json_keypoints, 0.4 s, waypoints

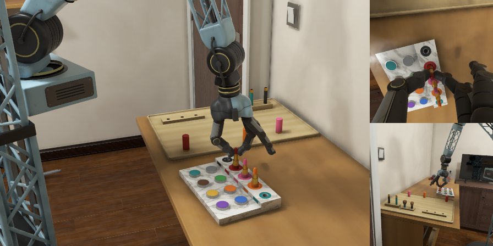R 442 -407 91, 9 -4 -100, 83 -54 10, 4, tips 0 -14 175, 30 98 176, 0 14 176, -30 98 176. Camera -374 -1220 690, 56 72 -41, 78 -63 -4
{"arm": {"points": [431.5, -401.2, 210.3, 432.1, -400.1, 89.7, 452.0, -413.0, 92.0], "thumb": [0.0, -13.6, 174.6], "index": [30.3, 98.0, 175.5], "middle": [0.0, 13.6, 176.3], "ring": [-30.3, 98.0, 175.5]}}

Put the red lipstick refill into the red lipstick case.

{"arm": {"points": [431.2, -400.6, 205.1, 433.4, -400.6, 84.7, 450.1, -411.4, 86.7], "thumb": [0.0, 17.1, 156.5], "index": [30.3, 97.9, 175.6], "middle": [0.0, -31.5, 146.0], "ring": [-30.3, 97.9, 175.6]}}
